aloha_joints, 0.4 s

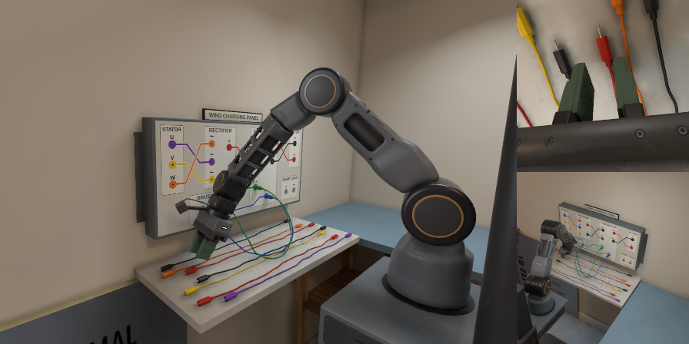R joints -15 39 101 42 33 -103, 536 203 57, 13 41 -90, 99 -11 9, 24. Torso joints 504. Base. Camera -62 615 378, 69 -71 -15, -72 -70 3
[-0.269, 0.677, 1.758, 0.727, 0.582, -1.798, 0.25, 0.504, 0.000, 0.000, 0.000]

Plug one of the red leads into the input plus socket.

[-0.298, 0.763, 1.714, 0.769, 0.521, -1.809, 0.25, 0.504, 0.000, 0.000, 0.000]
